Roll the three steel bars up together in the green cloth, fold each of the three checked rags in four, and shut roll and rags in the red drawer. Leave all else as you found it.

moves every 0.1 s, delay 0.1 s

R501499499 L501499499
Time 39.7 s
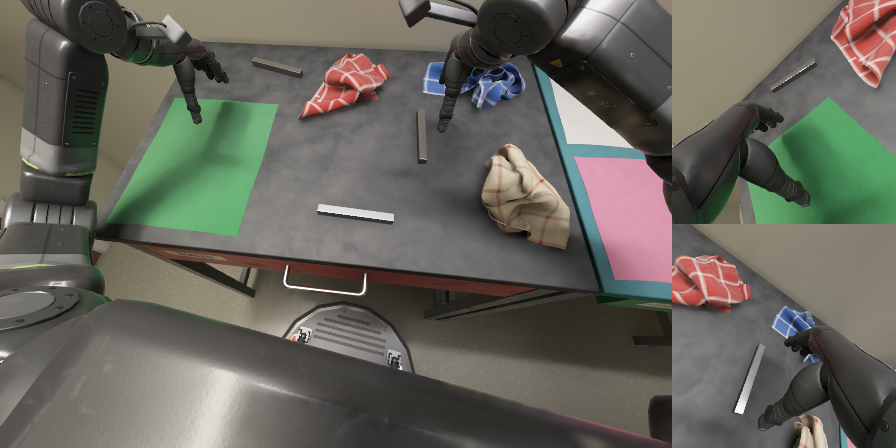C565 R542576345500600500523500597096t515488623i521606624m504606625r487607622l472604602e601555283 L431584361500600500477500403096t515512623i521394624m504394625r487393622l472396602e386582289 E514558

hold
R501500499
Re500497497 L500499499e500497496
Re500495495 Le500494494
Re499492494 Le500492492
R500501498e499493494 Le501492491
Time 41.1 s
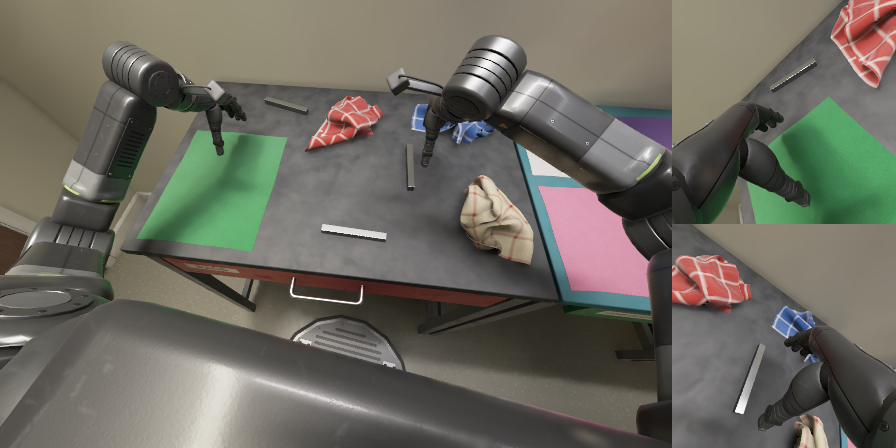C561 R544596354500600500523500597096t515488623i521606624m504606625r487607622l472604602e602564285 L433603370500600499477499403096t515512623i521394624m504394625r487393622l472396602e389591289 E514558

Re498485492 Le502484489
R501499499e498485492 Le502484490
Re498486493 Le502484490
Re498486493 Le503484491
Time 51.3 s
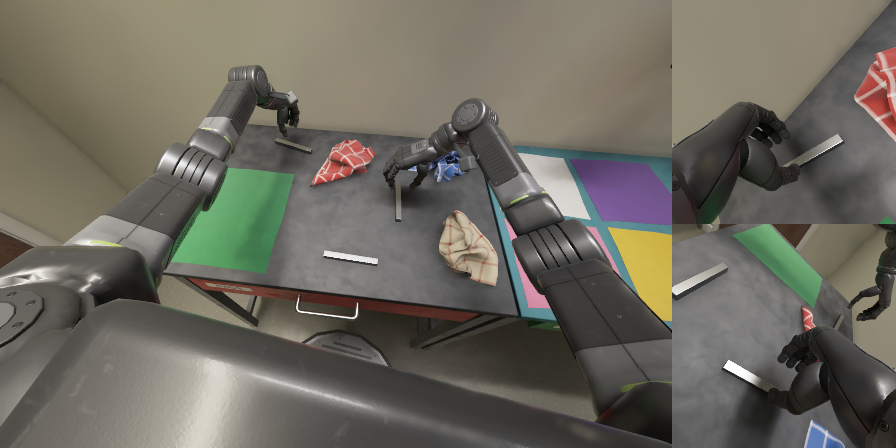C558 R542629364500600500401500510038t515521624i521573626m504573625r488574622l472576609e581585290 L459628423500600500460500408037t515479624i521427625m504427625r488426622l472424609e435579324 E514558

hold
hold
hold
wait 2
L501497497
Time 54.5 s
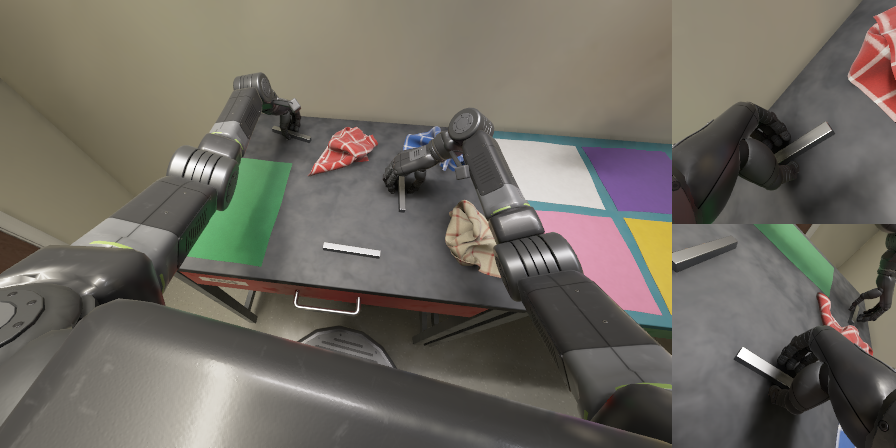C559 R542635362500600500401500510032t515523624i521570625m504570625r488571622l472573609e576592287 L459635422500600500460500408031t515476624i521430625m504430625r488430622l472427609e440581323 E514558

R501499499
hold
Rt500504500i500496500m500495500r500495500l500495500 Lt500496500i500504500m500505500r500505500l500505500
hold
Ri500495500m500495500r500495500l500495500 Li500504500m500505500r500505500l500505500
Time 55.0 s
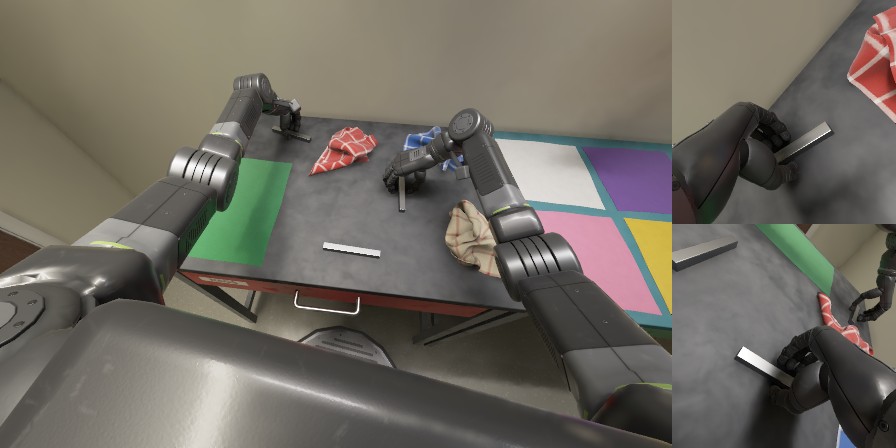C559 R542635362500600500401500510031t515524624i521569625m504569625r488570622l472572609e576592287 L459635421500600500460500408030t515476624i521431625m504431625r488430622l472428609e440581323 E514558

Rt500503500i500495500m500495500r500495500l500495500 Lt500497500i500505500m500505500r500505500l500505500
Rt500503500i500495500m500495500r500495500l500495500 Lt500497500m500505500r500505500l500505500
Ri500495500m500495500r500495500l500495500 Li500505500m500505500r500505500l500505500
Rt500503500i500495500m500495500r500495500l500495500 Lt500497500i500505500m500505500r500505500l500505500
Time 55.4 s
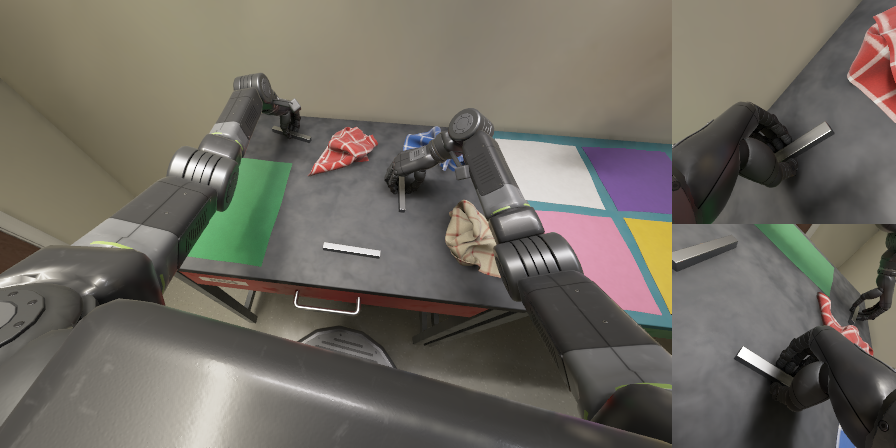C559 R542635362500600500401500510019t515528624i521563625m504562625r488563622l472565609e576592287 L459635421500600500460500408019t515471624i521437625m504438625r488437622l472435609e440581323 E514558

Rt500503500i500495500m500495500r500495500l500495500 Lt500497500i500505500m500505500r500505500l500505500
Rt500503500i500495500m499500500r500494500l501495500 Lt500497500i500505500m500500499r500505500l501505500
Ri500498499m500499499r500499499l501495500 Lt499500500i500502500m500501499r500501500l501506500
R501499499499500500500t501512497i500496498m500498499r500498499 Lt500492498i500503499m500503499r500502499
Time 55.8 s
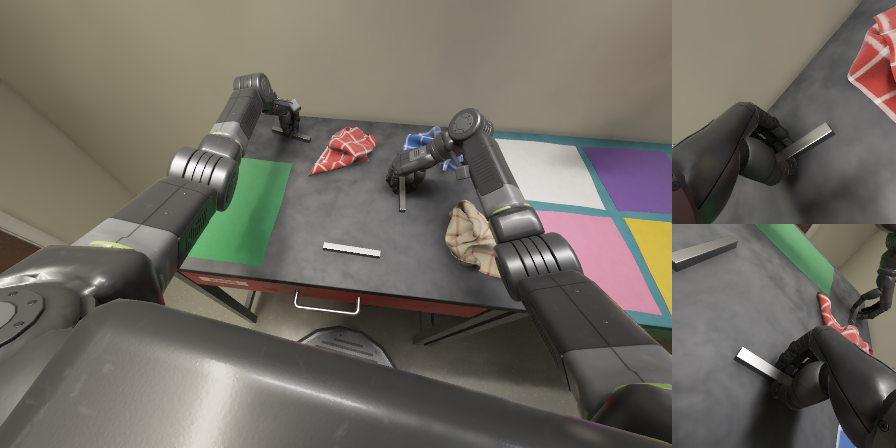C559 R542635362500600500401500510014t515530624i521558626m504558626r488558622l472559609e576592287 L459635422500600500460500408013t515470624i521442626m504442626r487442622l472441609e440581323 E514558

Rt502519494i499492497m501495498r500497499 Lt501485495i500507497m500505498r500503499
R500499499t502519493i499491496r500497499 Lt502479493i499510496m500506498
Rt501520493i499489496m500493497l500499500 Lr501503499
Rt501519494r501496498 Lm500506498r501504498
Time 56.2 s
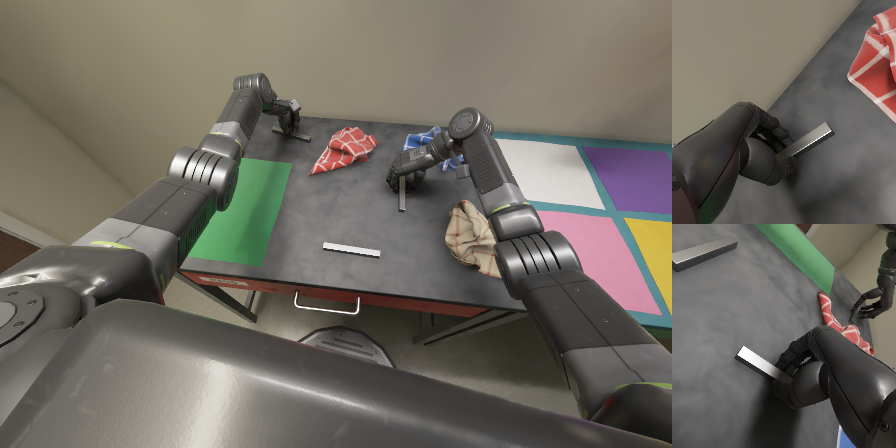C559 R542635362500600499401500510011t516532624i521558625m504558625r487558622l473555609e575592288 L459635421500600500460500408011t515469624i521443625m504442625r487443622l473446609e440581323 E514558

Ri500488496r501497499l500499500
Rm501494498
Rr500498499 Lr500503499
hold
R500497498 L500497498
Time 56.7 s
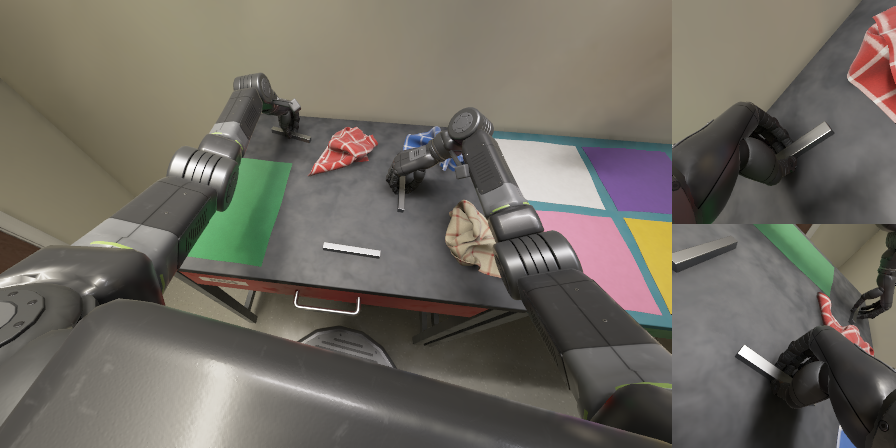C559 R542635362500600499401500510011t516532624i521558625m504558625r488557622l473554609e575592288 L459635421500600500460500408011t515469624i520443625m504443625r487443622l473446609e440581323 E514558

R500490498500501500500 L499488496
R499482497501503500500 L499478493500499500500
R498476496501506500500 L498471489500498500500
R496476494500510500500 L497472484500497500500
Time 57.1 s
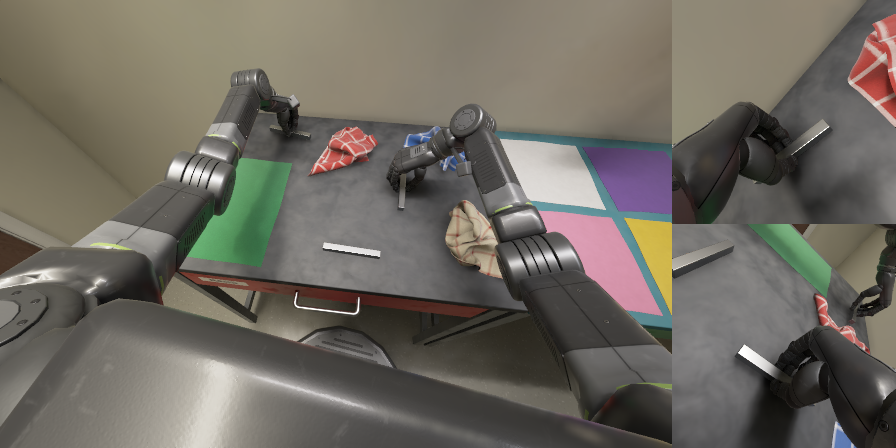C559 R541632361500600500401500513011t516532624i521558625m505558625r487557621l473554609e576592287 L459631420500600500461500408010t516468624i520442625m504443625r487444622l473446609e438583321 E514558

R495481493500513500500 L497480481t500481494i500511496m501506497
R493487492500516500500 L498487481500498500500
R492492490500517500500 L498492481500498500500
R491493489500518500500e509513485 L499493481500498500500
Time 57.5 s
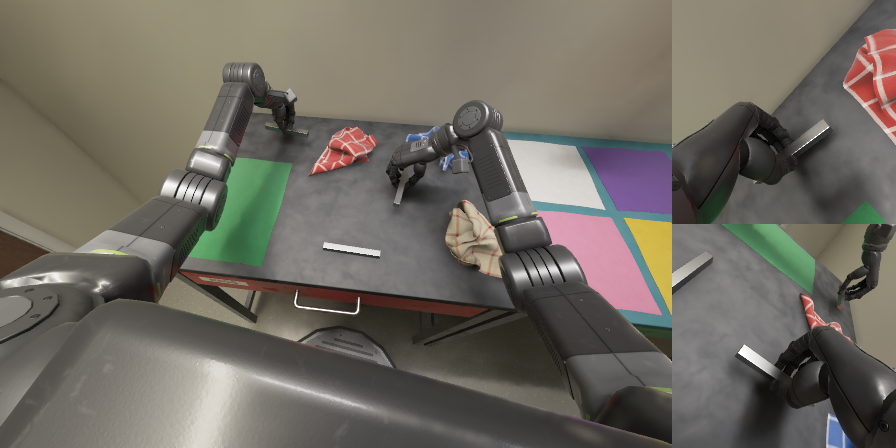C559 R539626359500600499404500530011t516532624i521558625m505558625r487557621l473554609e578595283 L458625414499600500464500407010t516468624i521442625m504443625r487444622l473446609e433589318 E514558

R490494487500518500500e512511484 L500494480500498500500
R488495485500518500500e510511484 L501494480
R486496484500518500500 L501494479500498500500
R486496484500517500500 L501495479
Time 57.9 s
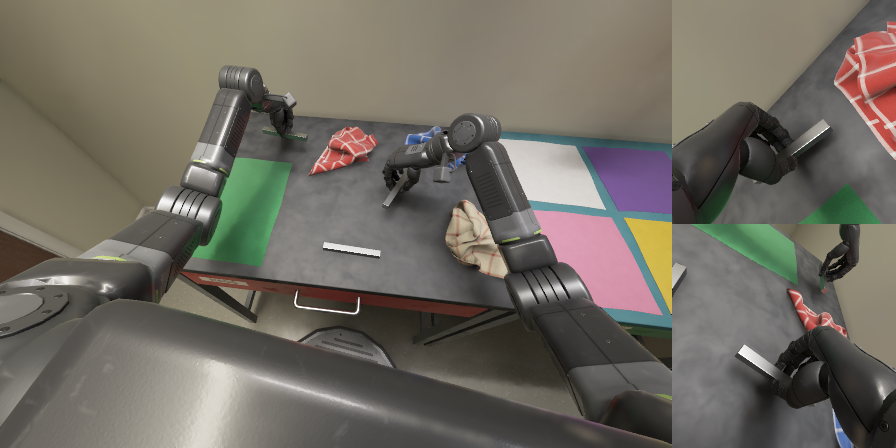C559 R535624355500600499414501551011t516532624i521558625m505558625r487557621l473554609e582600277 L458623407499600500466500406010t516468624i521442625m504443625r487444622l473446609e429595313 E514558

R486496483500517500500 L500497479500498500500
R486496483500518500500 L501497479500498500500
R486497483500518500500 L501497478499498500500
R486497484500518500500t499519493 L501496478499498500500
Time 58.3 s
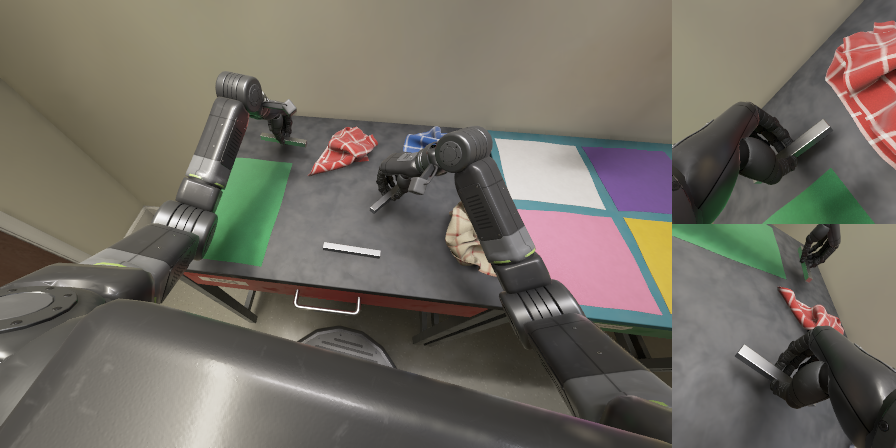C559 R530624349500600499428501570011t516532624i521558625m505558625r487557621l473554609e581606272 L458623400500600501469501405010t516468624i521442625m504443625r487444622l473446609e426600308 E514558

R486498484500517500500 L500497478500498500500
R486498484500517500500e495508492 L500498478500498500500
R487499484500517500500e499505494 L500498477500497500500
R487500485500518500500e498504495 L500497477500497500500
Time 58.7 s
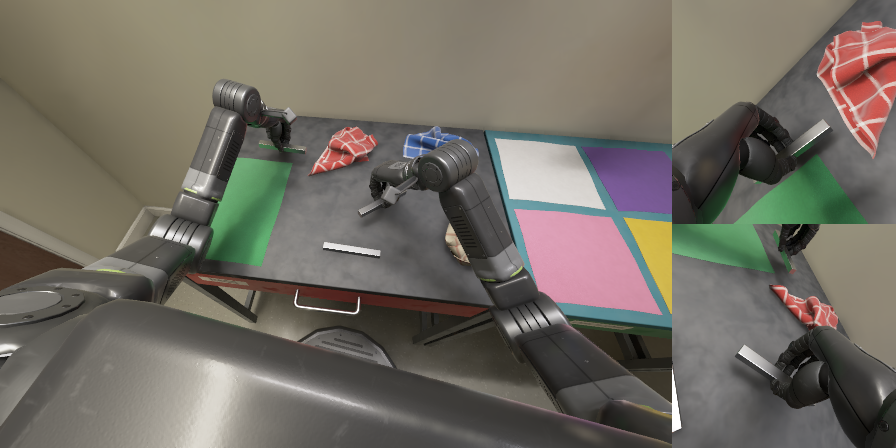C559 R524623343500600499446501584011t516532624i521558625m505558625r487557621l473554609e578610268 L458622392500600500471500404010t516468624i521442625m504443625r487444622l473446609e423604303 E514558

R487501485500518500500e496504496 L500498477500497500500t499481493
R486501485500518500500e496502499 L500498476500497500500
R487502484500517499500e498500501 L499499476499497500500
R487502485500517499500e497500502 L500499475499497500500
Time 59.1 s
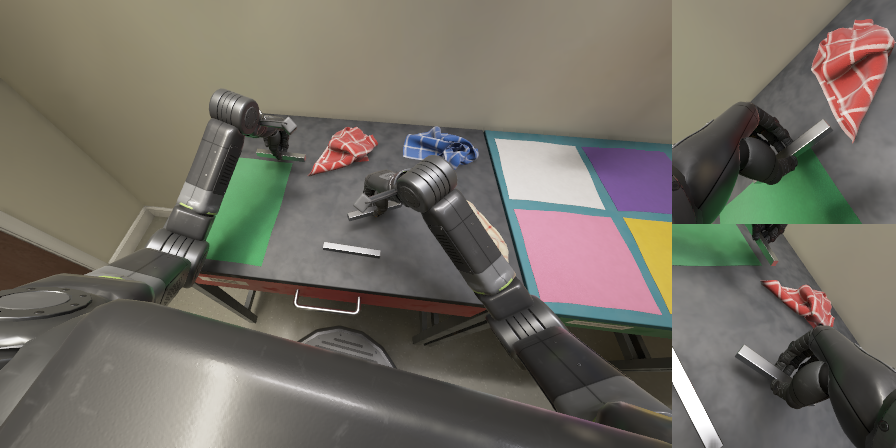C558 R519625338500600499467501594011t516532624i521558625m505558625r487557621l473554609e578611266 L458622383500600501475501403010t516468624i521442625m504443625r487444622l473446609e421608298 E514558

R487503484500517500500e490504500 L500499475500497500500
R486504484500518500500e483508498 L500499474500497500500
R486505483500518500500e479510495 L499499474500497500500
R485504484500518500500e477509495 L499499474500497500500
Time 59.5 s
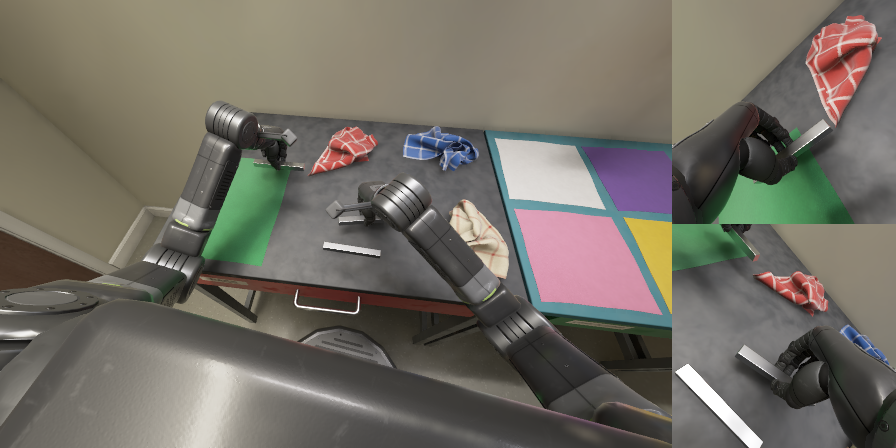C558 R514627333500600499489501599011t516532624i521558625m505558625r487557621l473554609e574613266 L457623374500600500479500402010t516468624i521442625m504443625r487444622l473446609e419612291 E514558

R487504485500516500500 L499499476
R488505486500515500500 L500500478500498500500
R491504489500512499500 L500499482499498500500
R493503492500509500500 L501500486
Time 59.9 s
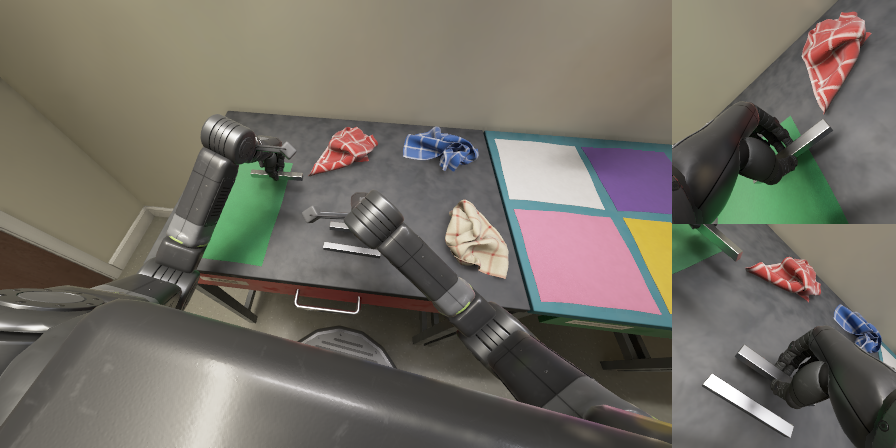C558 R509629328500600499510501599011t516532624i521558625m505558625r487557621l473554609e566616264 L457624366500600501482501402010t516468624i521442625m504443625r487444622l473446609e417614285 E514558

R497500495m500493497 L501498492500499501500
Lt498482494m500507497r500501500
hold
hold
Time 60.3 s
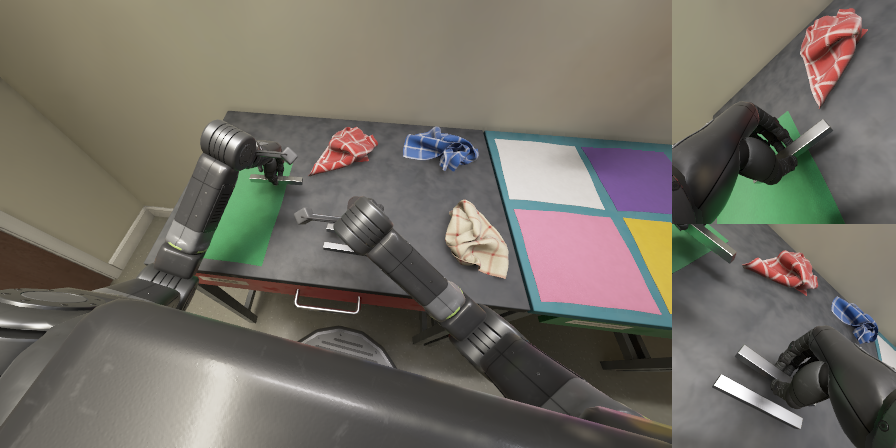C558 R508630326500600499516501599011t516532624i521558625m504558625r487557621l473554609e563617263 L457624363499600500484500401010t516468624i521442625m504443625r487444622l473446609e416615283 E514558

Lr501503499
hold
hold
L501498500
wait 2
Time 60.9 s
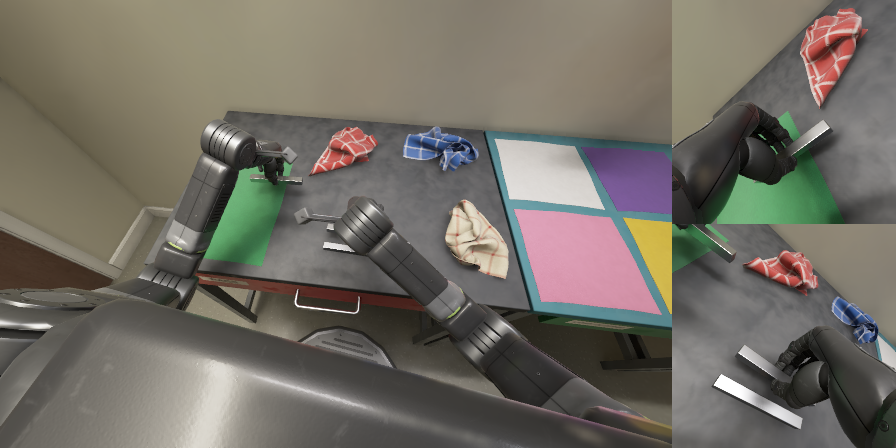C558 R508630326500600499516501599011t516532624i521558625m504558625r487557621l473554609e563617263 L457624363499600500484500401011t515468624i521442625m504443625r488444622l473446609e416615283 E514558

hold
R500501499
R500503499500499500500
R499506499
R499507499500498500500
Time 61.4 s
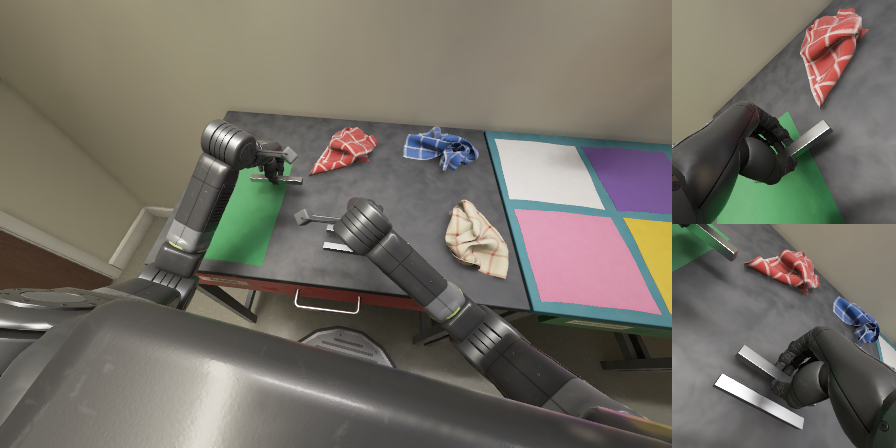C558 R508631326500600499515501599011t516532624i521558625m504558625r487557621l473554609e563617263 L457624364499600500484500401011t515468624i521442625m504443625r488444622l473446609e416615283 E514558

R499508499500497500500
R499507499
R499505499501498500500
R500503499
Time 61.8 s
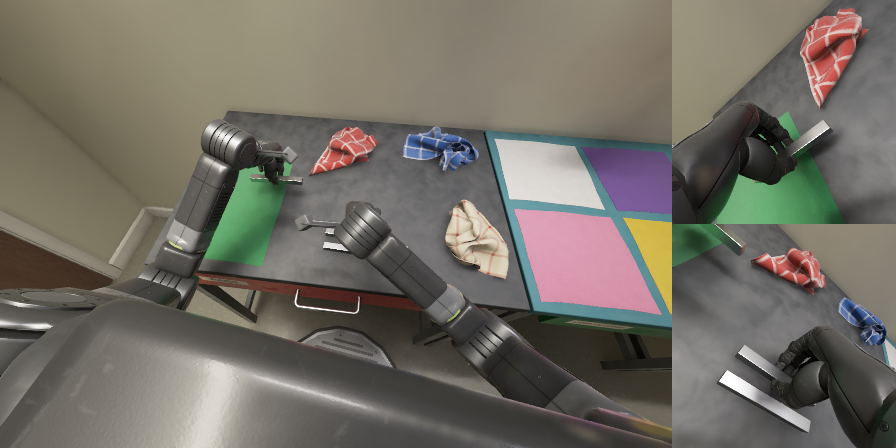C558 R507634326500600499512501599011t516532624i521558625m504558625r487557621l473554609e564618262 L457624364499600500484500401011t515468624i521442625m504443625r488444622l473446609e416615283 E514558

R501501499500499500500
hold
hold
hold
R500499499t499510497i499494498m500496498r500499500
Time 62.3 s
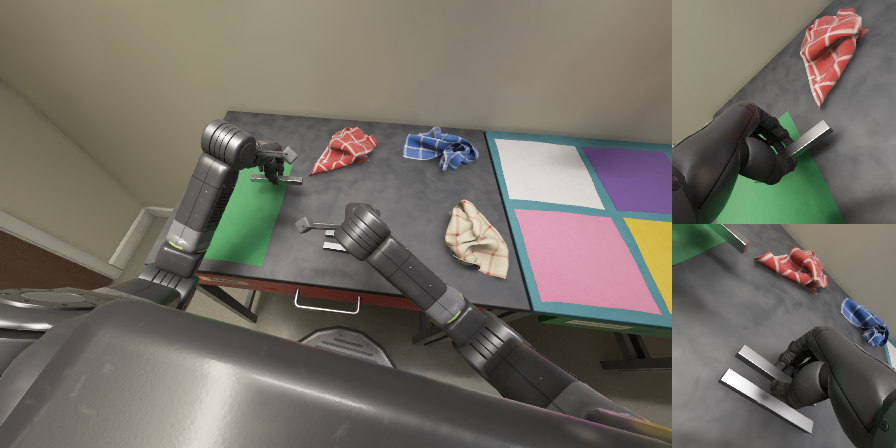C558 R507635326500600499511501599011t516532624i521558625m504558625r487557621l473554609e564618261 L457624364499600500484500401011t515468624i521442625m504443625r488444622l473446609e416615283 E514558

Rt501500500i500499500m500499500r500499500
Rt500499500i500501500m500501500r500501500l500501500
R501499499t500499500i500502500m500502500r500502500l500502500
Rt500499500i500503500m500503500r500503500l500503500
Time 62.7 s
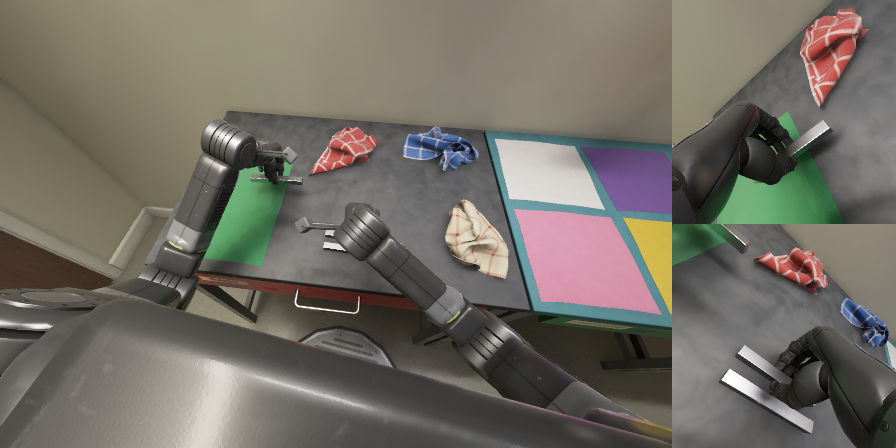C558 R506635326500600499511501599014t516530624i521559626m504558626r487558622l473555609e564618261 L457624364499600500484500401011t515468624i521442625m504443625r488444622l473446609e416615283 E514558

Rt500498500i500503500m500503500r500504500l500504500
Rt499496500i500505500m500506500r500507500l499509500
Rt499497500l499510500
Rt499500500l500508500
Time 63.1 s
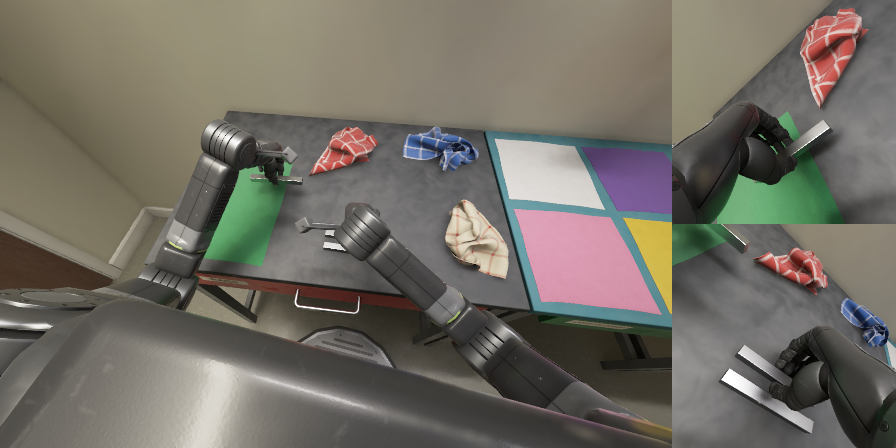C558 R507635326500600499511501599021t516528624i521564626m504563625r487564622l472562609e564618261 L457624364499600500484500401011t515468624i521442625m504443625r488444622l473446609e416615283 E514558

Rt499501500
hold
hold
R501490499
R502480499500499500500 L502498498
